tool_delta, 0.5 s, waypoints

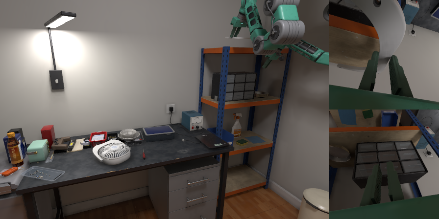R 770 84 1494, -30 87 40, -81 0 -59, 14. L 500 -137 1473, -17 85 51, -94 2 -35, 23. Base. Camera 623, 0 27 96, 100 0 0

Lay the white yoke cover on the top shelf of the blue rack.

R500500500500500500500 L396452591500510501487 B500500500
